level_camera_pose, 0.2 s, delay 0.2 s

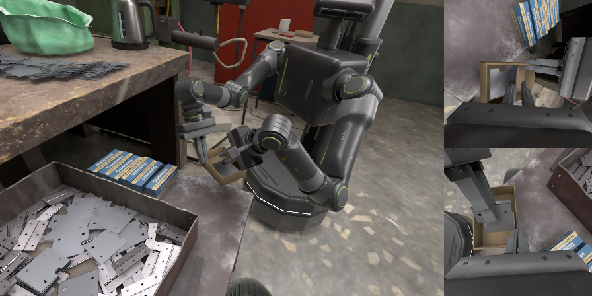R -19 429 544, 25 90 -35, -82 1 -58, 2. L 47 411 530, -48 75 45, -44 -65 62, 13. Camera 538, 5 58 82, 100 -9 0
R495607386525590465418501442002 L512603382452575545456435562013

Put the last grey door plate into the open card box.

R495607386526590465418501442000 L516594376
